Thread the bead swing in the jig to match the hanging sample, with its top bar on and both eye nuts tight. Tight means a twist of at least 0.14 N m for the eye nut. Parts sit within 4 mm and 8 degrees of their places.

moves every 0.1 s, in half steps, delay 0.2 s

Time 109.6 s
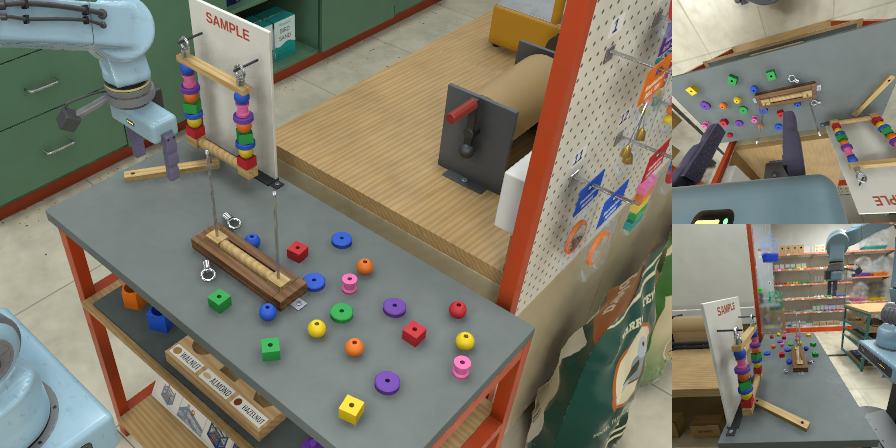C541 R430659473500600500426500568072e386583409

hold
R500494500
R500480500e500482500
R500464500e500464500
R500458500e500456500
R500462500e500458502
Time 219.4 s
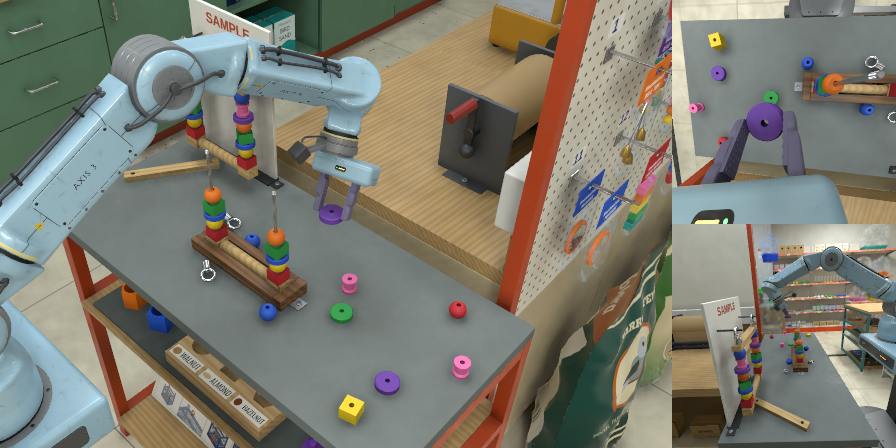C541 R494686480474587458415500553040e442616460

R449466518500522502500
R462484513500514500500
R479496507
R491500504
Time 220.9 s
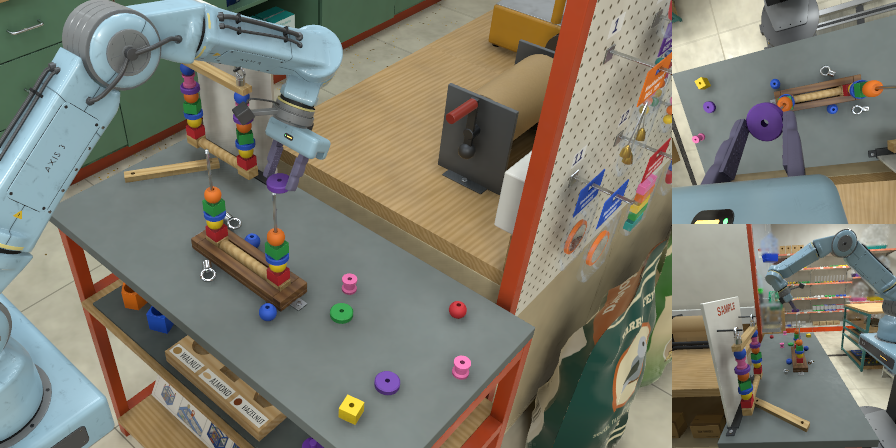C541 R475679486467587463426500567040e431605459

R500514502
R500514500
R500508500
hold
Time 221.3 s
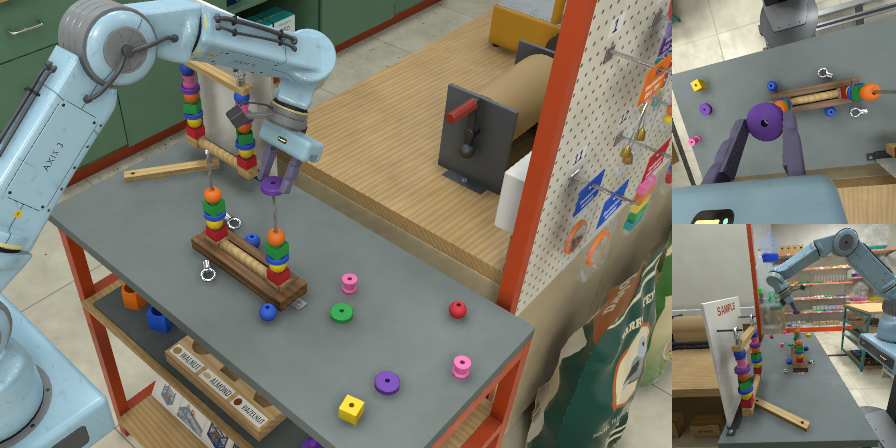C541 R474681486466587463426500567040e431606460

hold
hold
R500520500
R500544500
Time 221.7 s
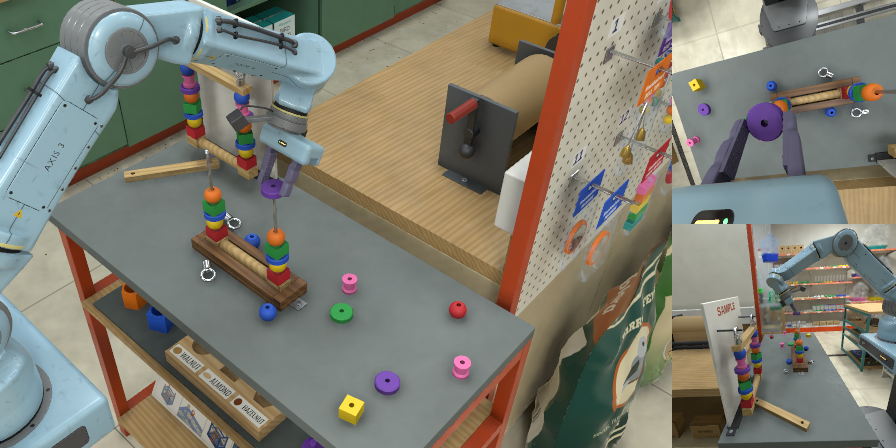C541 R474682486467587463426500567040e431606460

R500566500
R500572500
R500566500
R500554500
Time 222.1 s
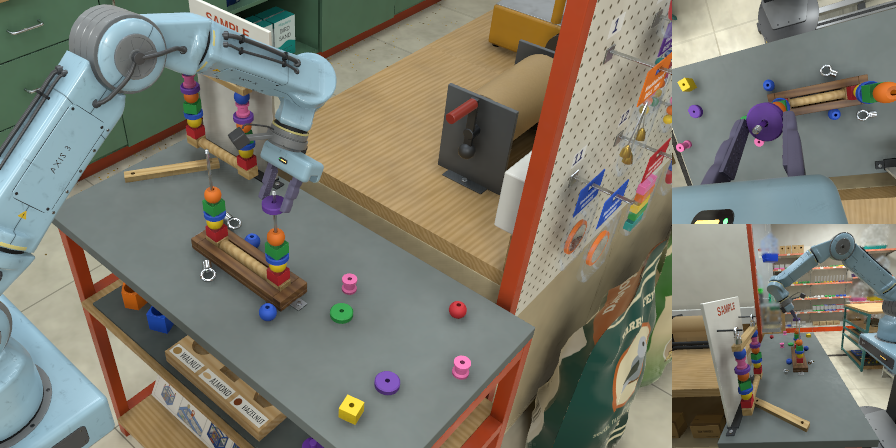C541 R474694486466587463426500567040e434611463

R500534500
R500520498500500500513
R500508500
hold
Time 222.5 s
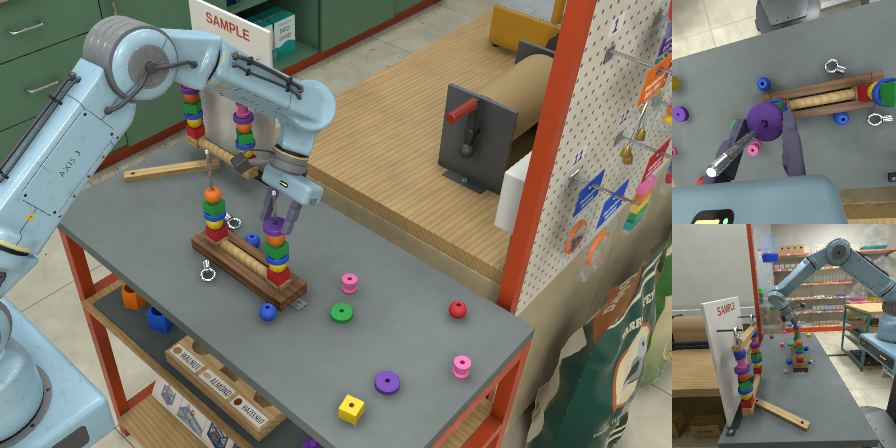C541 R474703486466587463426500567042e436614465

hold
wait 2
R502478508
R503456516
R508450517
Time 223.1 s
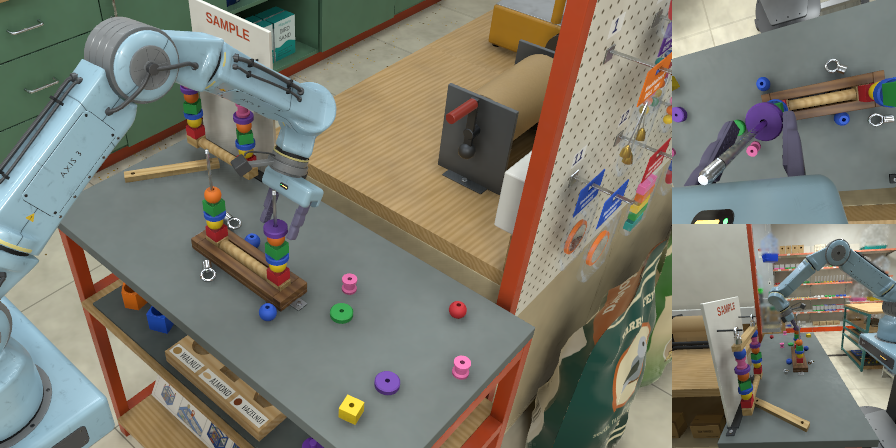C541 R474703486466586463426500567053e435614465

R515460511502498500500
R529484493503498497500
R539508475503498497500
R554526455503496497500
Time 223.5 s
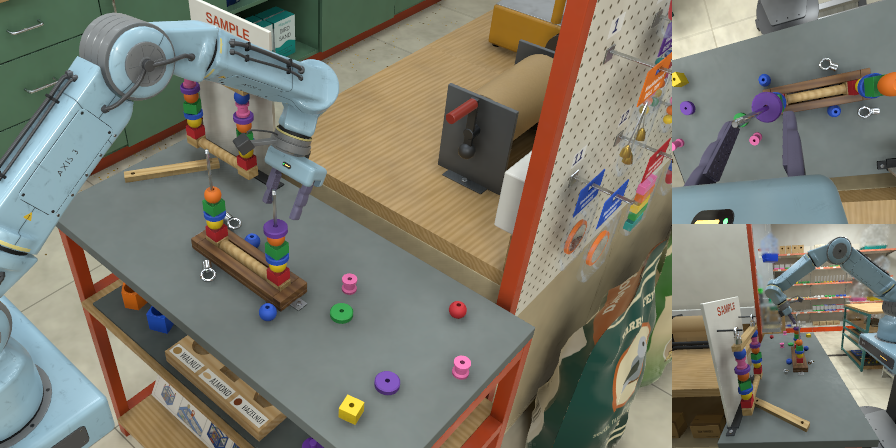C541 R477693489467587464425500567053e436613463

R561536441502496498500
R561540431500496500500
R562542427498496502500
R561544425497496503500
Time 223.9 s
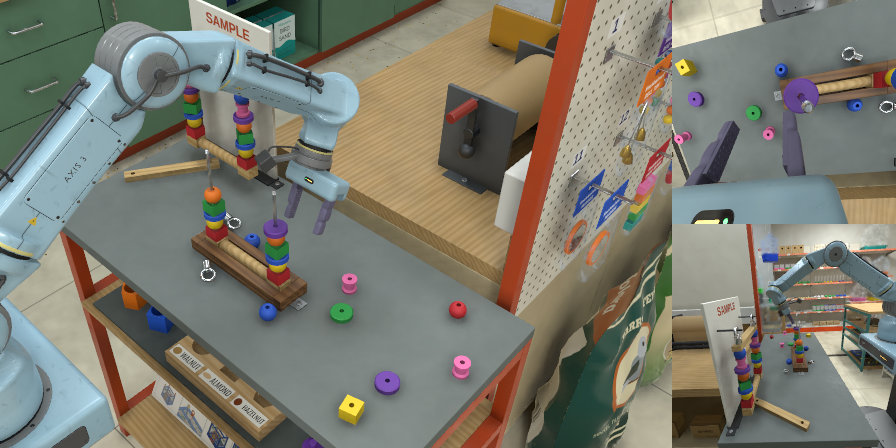C541 R488699479470588464424500565053e443617459

R561544425496496501500
R562546427498496500500e543540480
R562546427498496500500
R560548429498496500500
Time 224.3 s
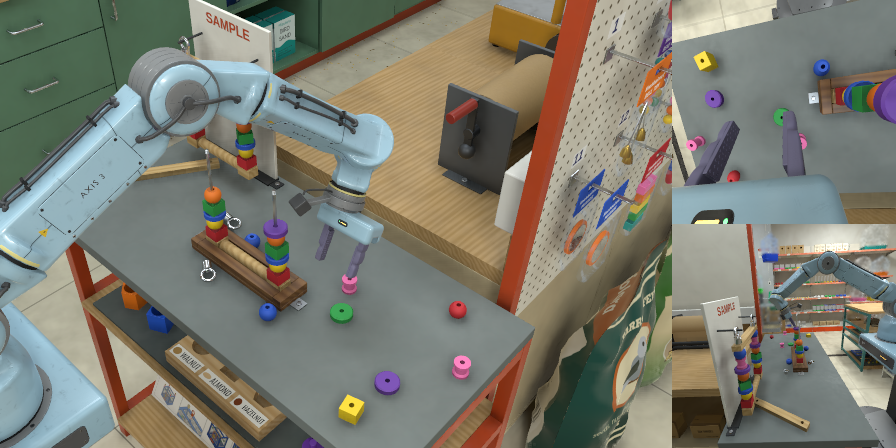C541 R502709463469587461422500562053e454624454

R560550429500496500500
R557550432500496500500
R552550437500496500500
R538544451500496498500
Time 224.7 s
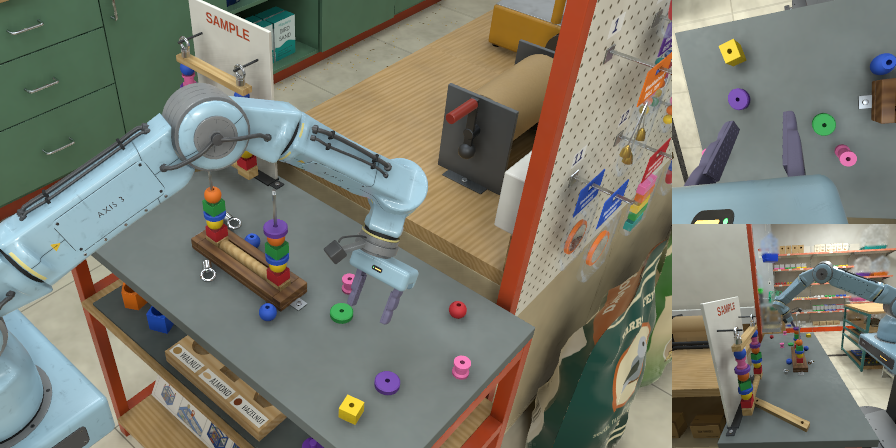C541 R515719447470587460420500560053e464635448

R525536464
R512522481
R504512491
R500504498
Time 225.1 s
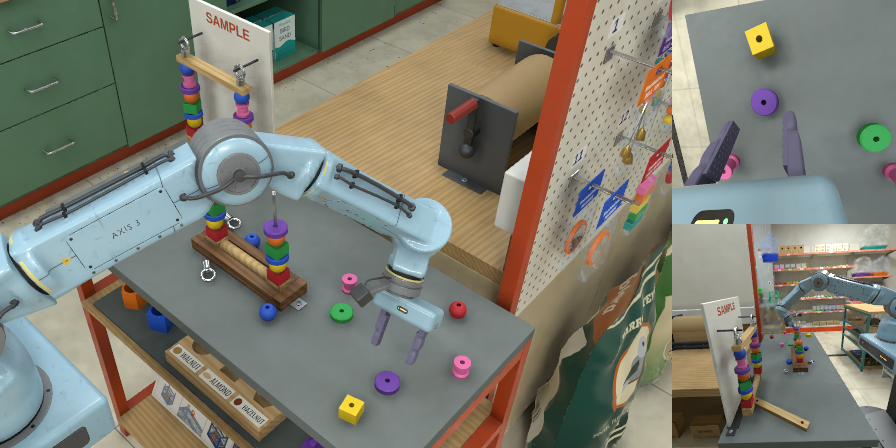C541 R522728438471587459419500559053e469642444

hold
hold
hold
hold
R497516497
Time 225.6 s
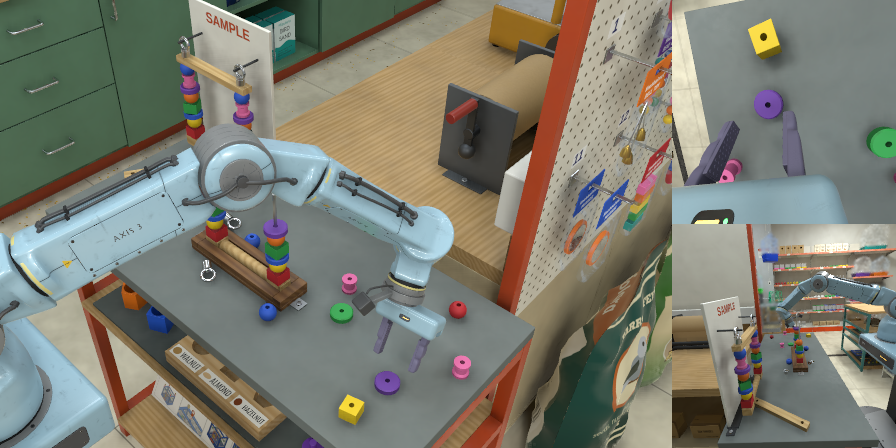C541 R522729437471587459419500558053e469642444

R492534492
R491544488
R491544488
R495534489
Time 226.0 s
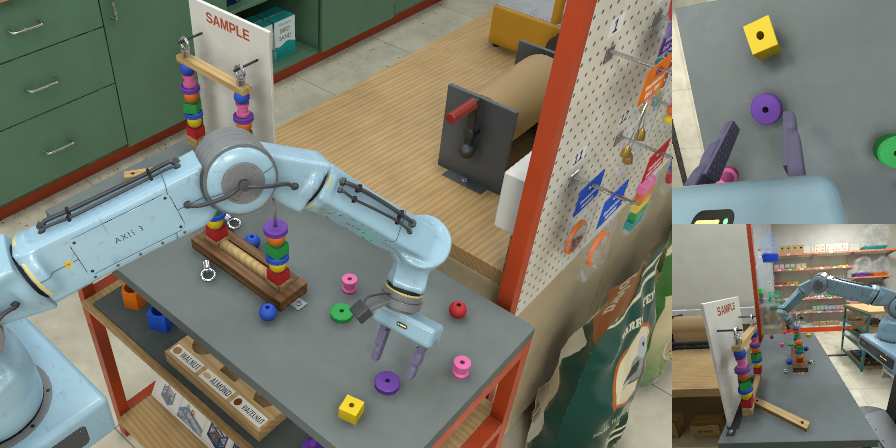C541 R521735435471587459419500558053e470644444

R500520490
R501508494
hold
hold
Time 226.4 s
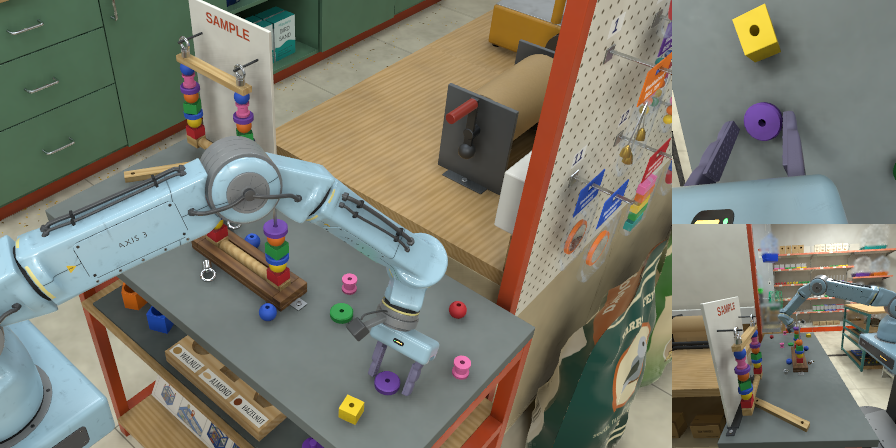C541 R521740433471587459419500558053e471647443

hold
R500500500500500500460
R500500500500500500460
R500500500500500500460
R500500500500500500460
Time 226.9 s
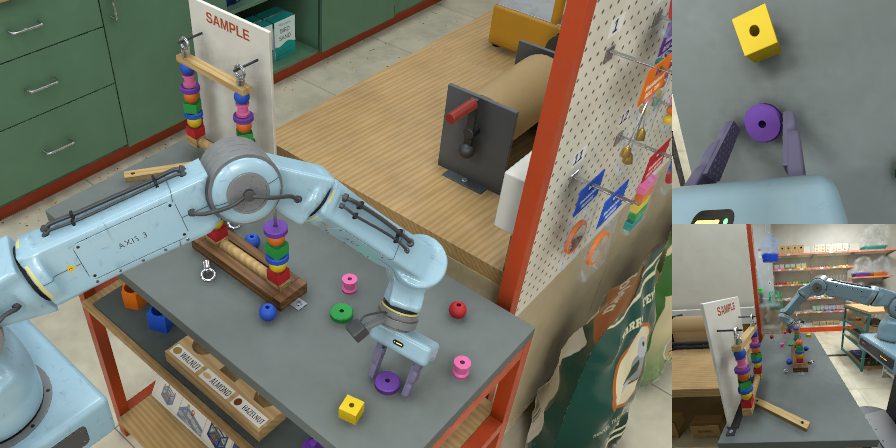C541 R521740433471587459419500558045e471647443

R500500500500500500490
R500500500500500500490
R499486504500500500490
R498462511
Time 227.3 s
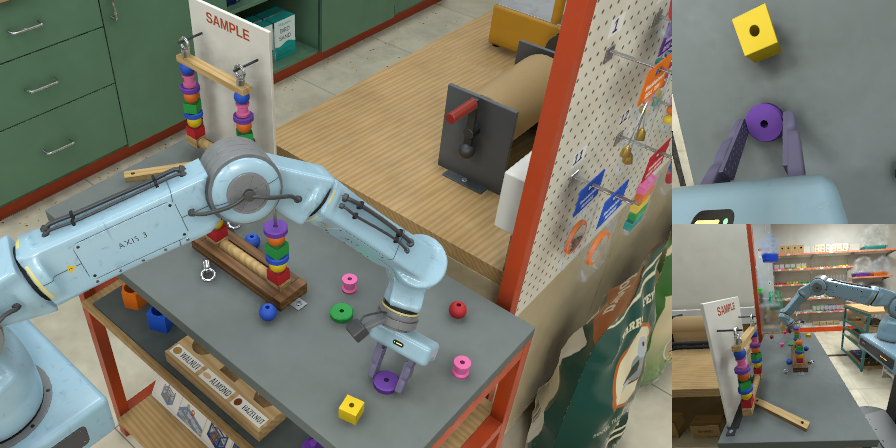C541 R521740433471587459419500558040e471647443

R496442528
R494436555
R482438578500502502500
R468444585500504502500
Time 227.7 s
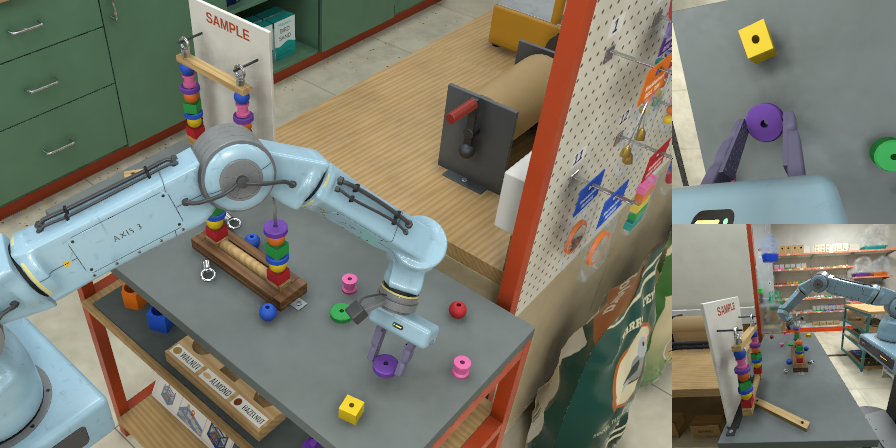C541 R520730440471587459419500559040e468641446

R457448583
R449446583500502500500
R446446578500504500500
R443446576
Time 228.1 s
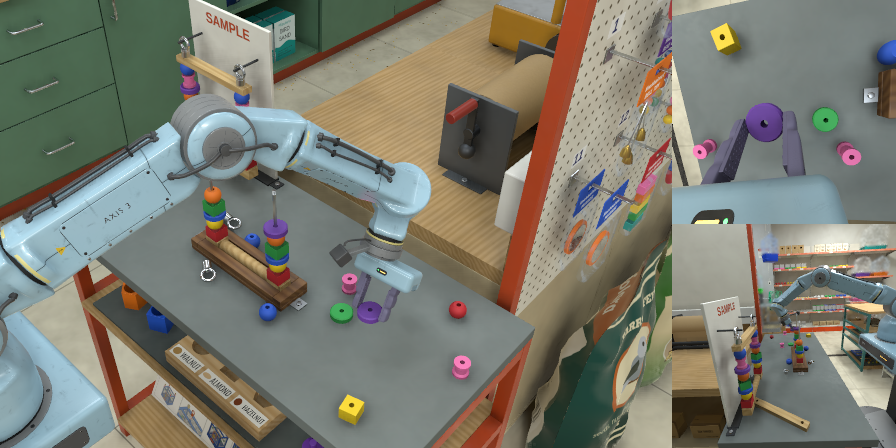C541 R511718458470587460420500560040e460633454

R441448575500504502500
R439446575
R436446574500502500500
R436446572500502500500
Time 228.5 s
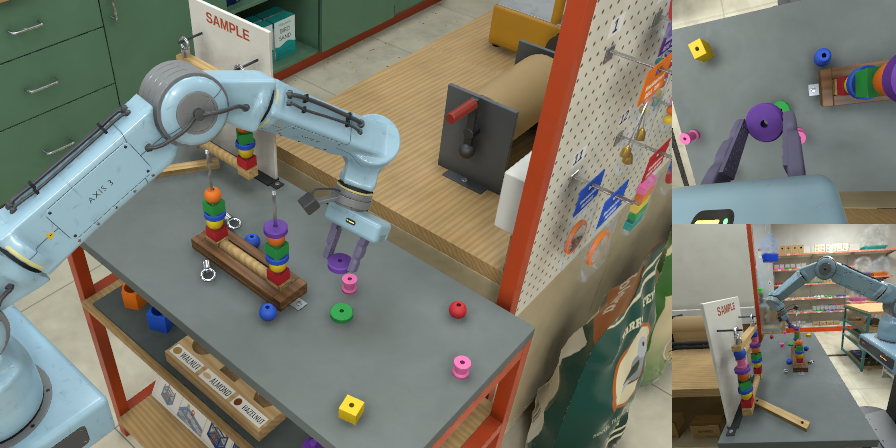C541 R498706474469587461422500562040e450625460

R436446572500504500500
R436446572
R434446570500502502500
R431448567500504502500
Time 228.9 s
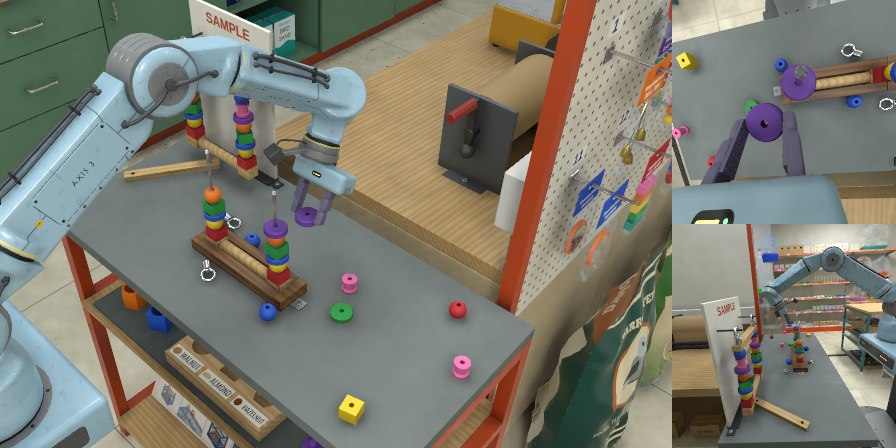C541 R484694490468587462423500564040e439618465

R430448563
R425448560500502500500
R420452553500502500500
R415460541500504500500e445472512
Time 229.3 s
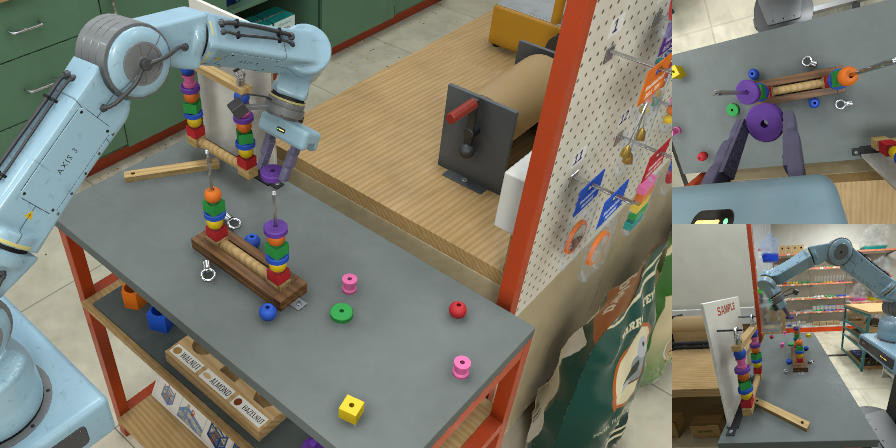C541 R468682504467587462425500566040e430613468

R422476536
R442494533
R465504526
R483506514
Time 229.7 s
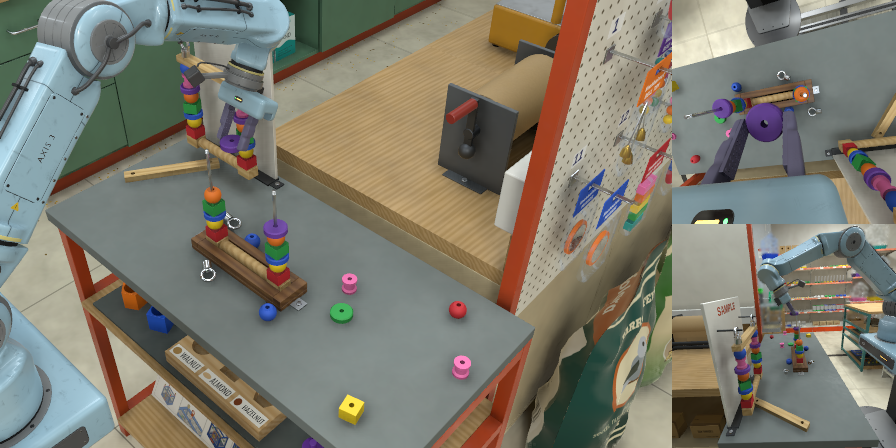C541 R452677512467587463426500567040e420609471

R491502506
R498502502
hold
hold
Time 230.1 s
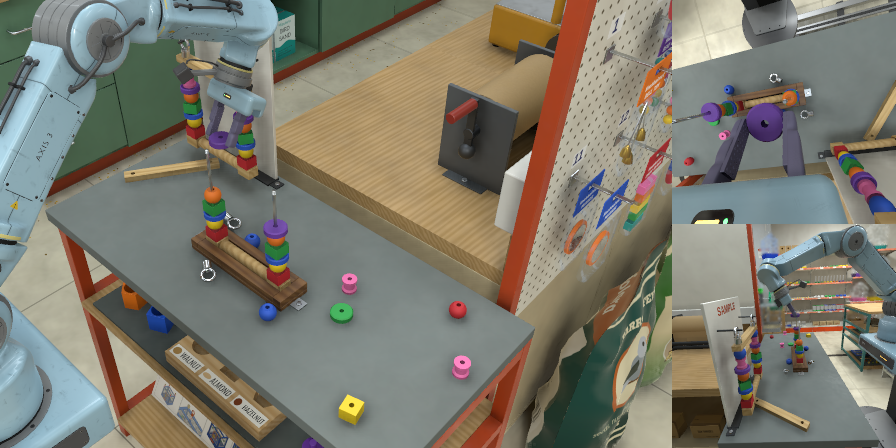C541 R450678515467587463426500567040e419610472

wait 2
R484502502
R468506503
R466506502
R476508501
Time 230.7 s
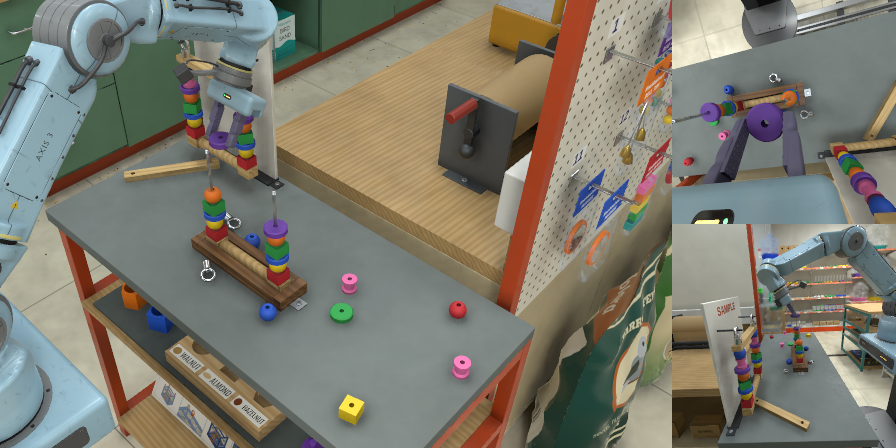C541 R447678515467587463426500567040e417608472

R486510501
R494512501
R500512500
R502514500
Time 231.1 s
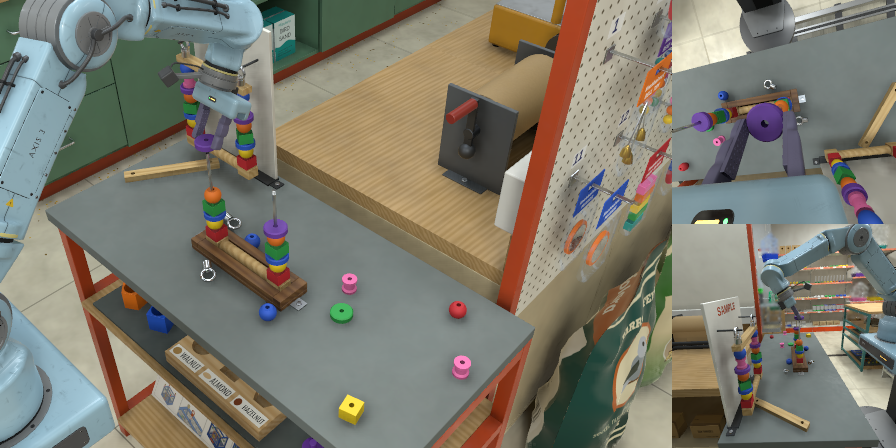C541 R443680515467587463426500567040e415608472

hold
hold
R500500500
hold
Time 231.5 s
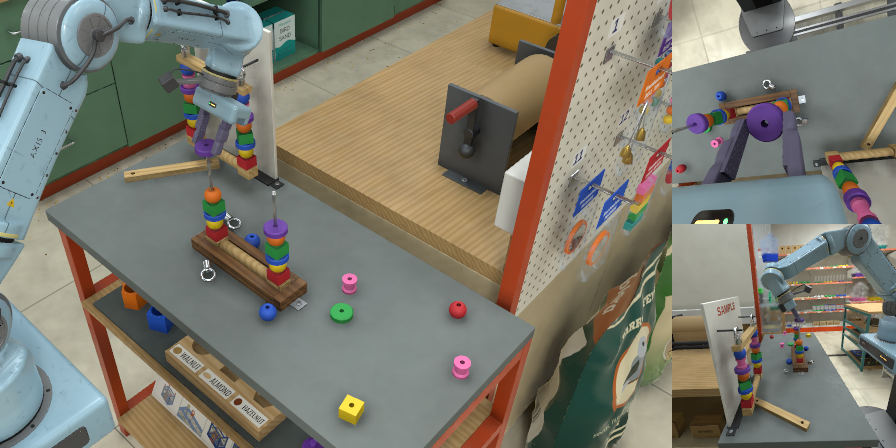C541 R443682515467587463426500567040e415608472

R500504500
R500520500
R500542500
R500562500
R500572500
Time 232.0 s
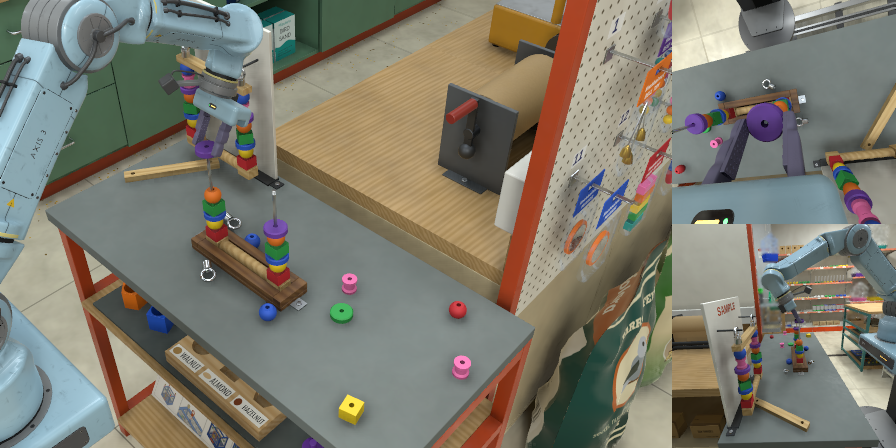C541 R443685515467587463426500567040e416610474

R498568500
R500552502
R500534500
R500520500500500500514
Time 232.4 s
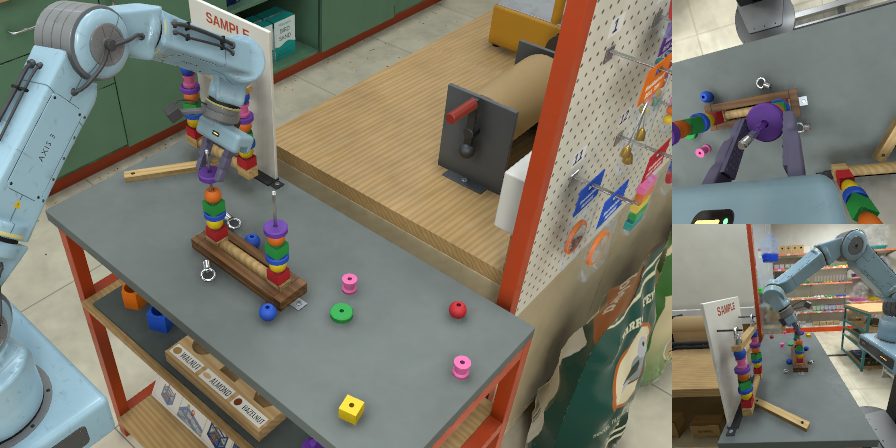C541 R443700515467587463426500567040e417615477

R500508500
hold
hold
hold
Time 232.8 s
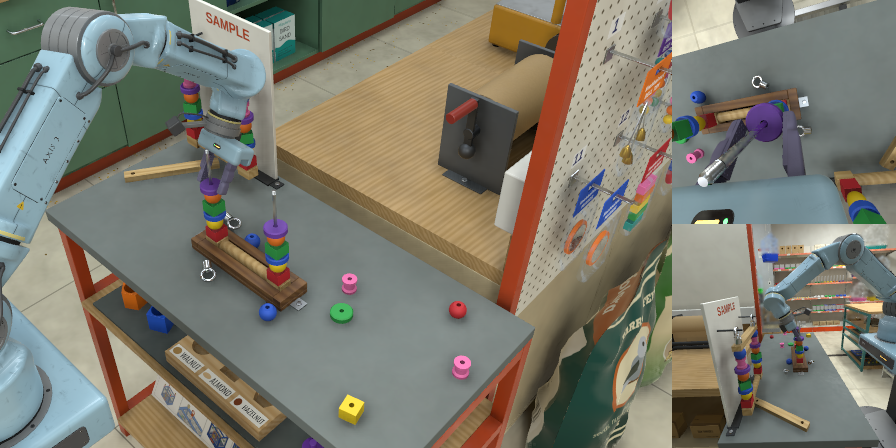C541 R443703515467587463426500567054e418617478

hold
R502478508
R504456518
R510448516500498500500
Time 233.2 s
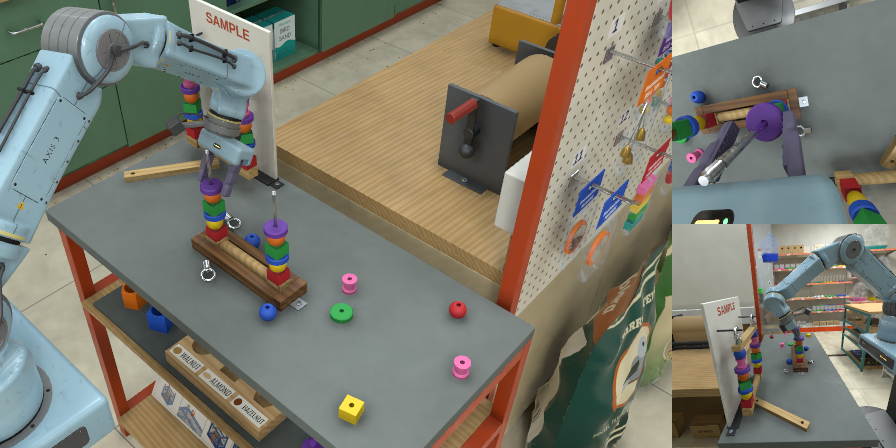C541 R443702516467587463426500567054e417616478

R519450510500494500486
R538466496500490500500
R555482480500486500500
R576496465498484500500
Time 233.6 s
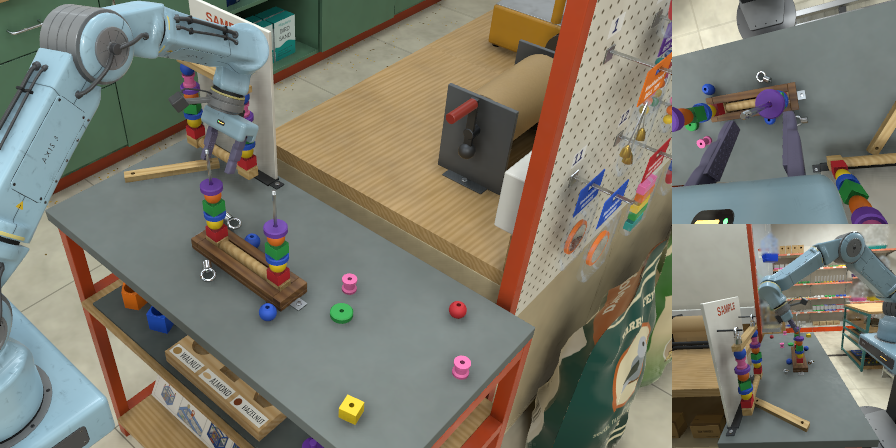C541 R447692518469587462423500564044e419615477

R589500458500482500500
R594500454500480500500
R594500452500480500500
R594504452500480500500
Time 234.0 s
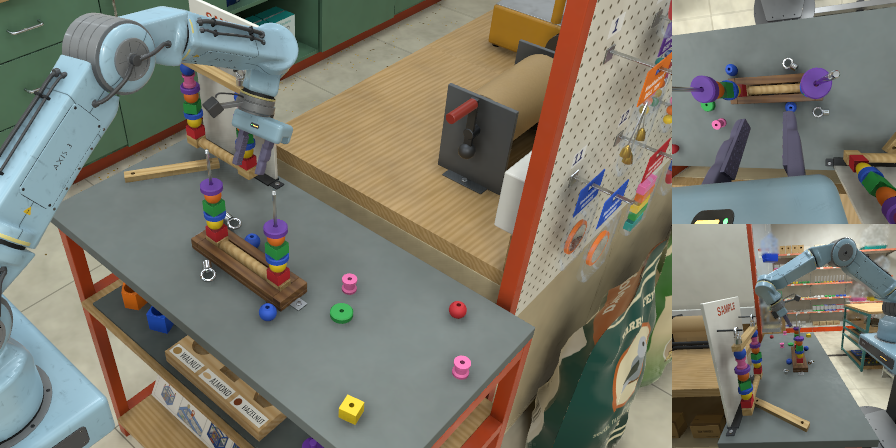C541 R466691509474587458415500553040e428618474

R594508454500480500500
R592516455500480500500
R589530458500480500500
R578550462500480498500
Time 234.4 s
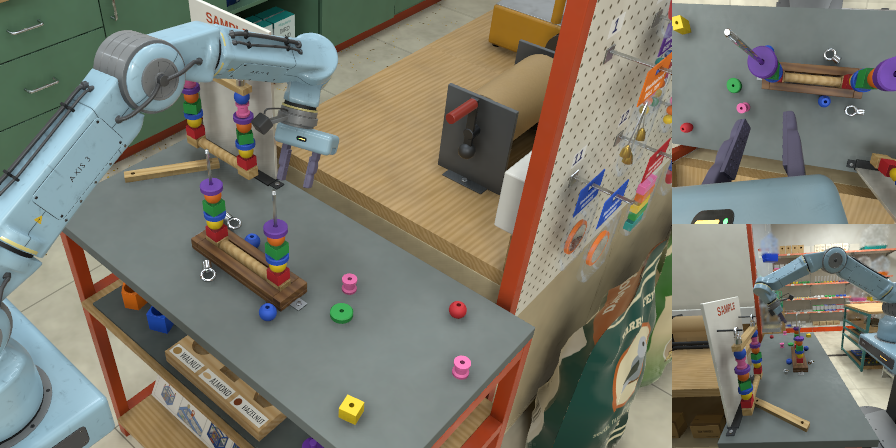C541 R486693499480587454408500539040e439624470

R566568467500480498500
R552582476500480500500
R537592484500480500500
R526594486500480498500
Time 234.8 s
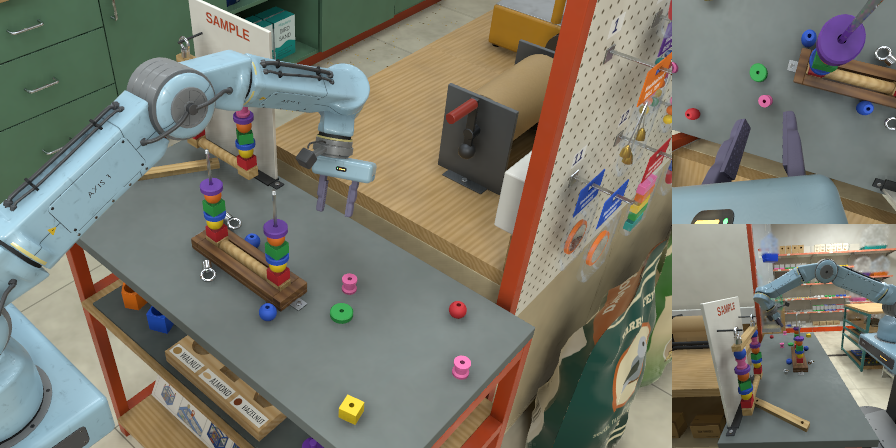C541 R501706492487586452403500525040e448634469

R522586487500482498500
R515570486502488500500
R508552490502492500500
R503530493
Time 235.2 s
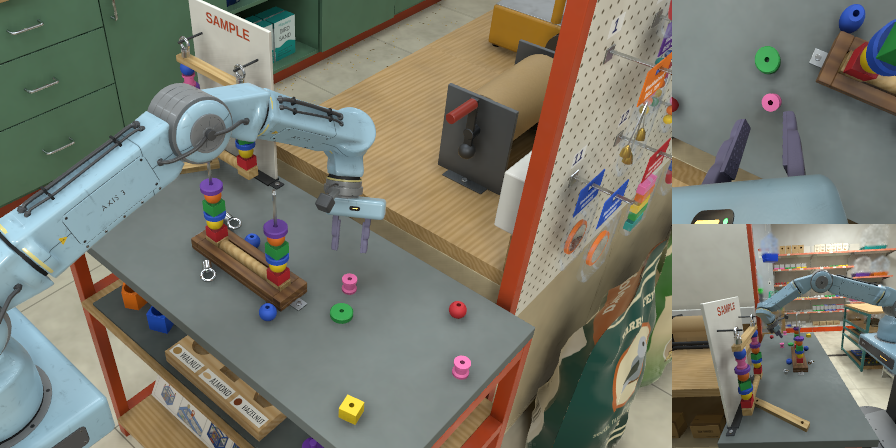C541 R506725489493587450401500513040e452644470

R500516498
hold
R500500500
hold
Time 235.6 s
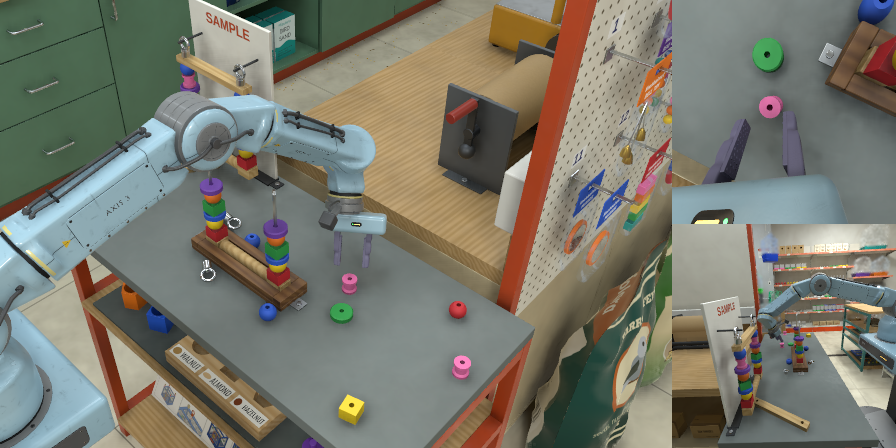C541 R506729488495587451401500511040e452645470

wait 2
R501516494
R499534488
R499544486
R499540486
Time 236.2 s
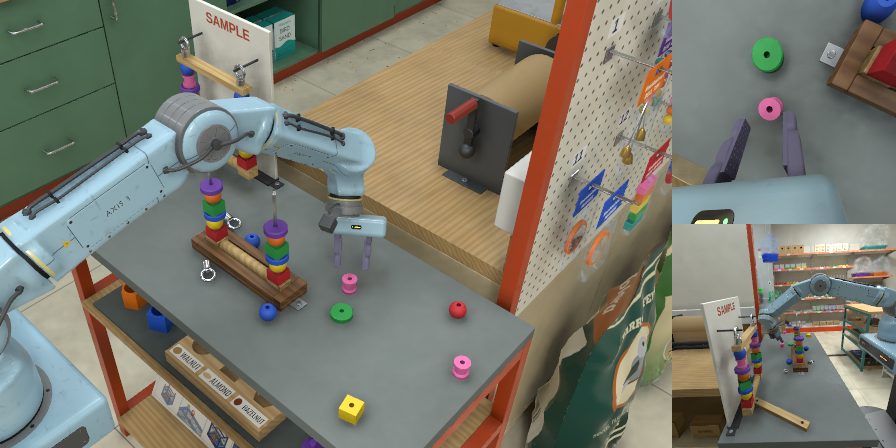C541 R506733487495587450401500511040e453647470

R502532489
R505520493
R503508497
hold
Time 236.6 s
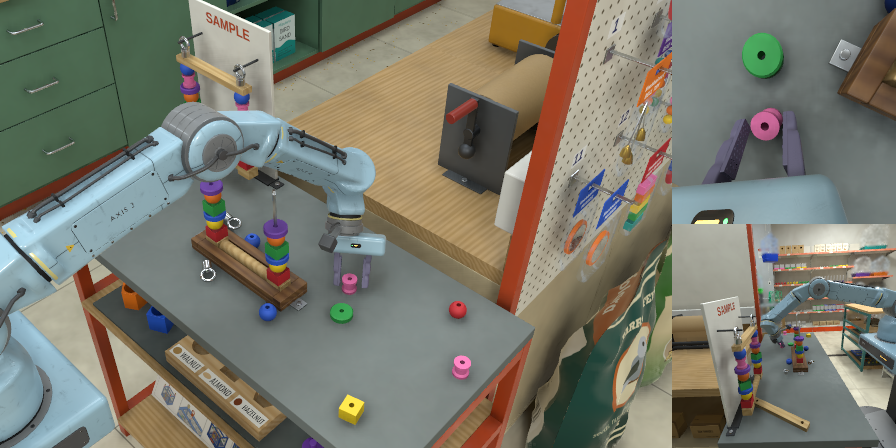C541 R507740484494587451401500511040e454650470

R500500500
hold
R500500500500500500460
hold
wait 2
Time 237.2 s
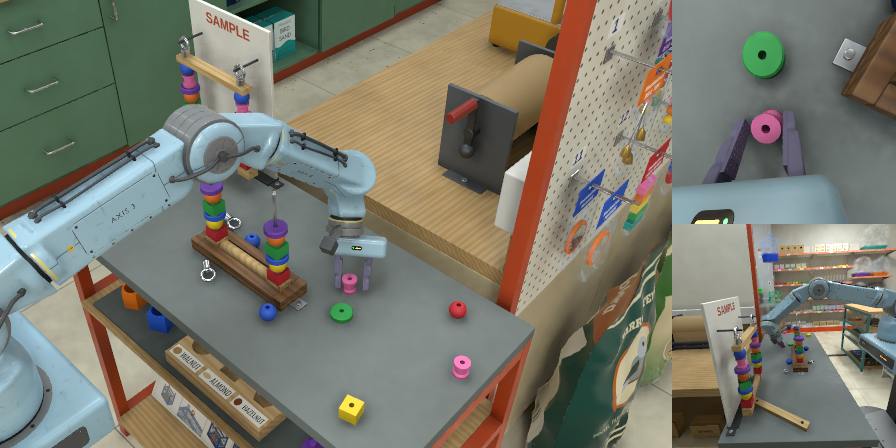C541 R507740484495587451401500511036e455650469

hold
hold
R500496500
R496476501
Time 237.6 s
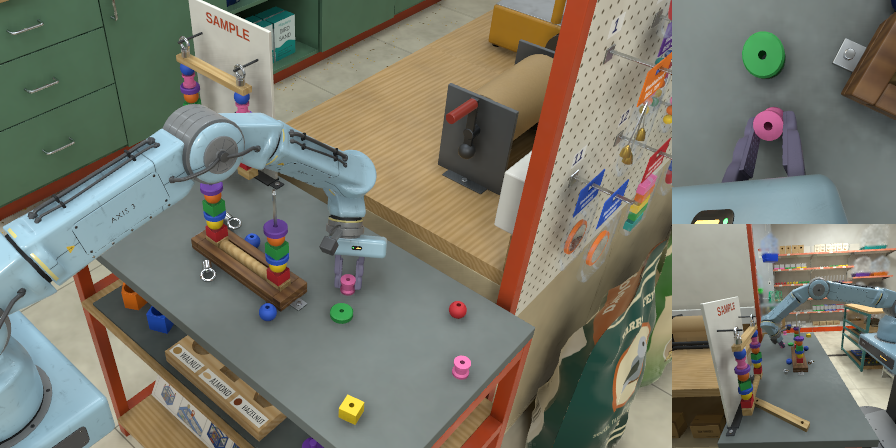C541 R507740484495587451401500511025e455650469

R492450500500504500500
R485424499500514500500
R478408501500524500500
R472398502498530500500
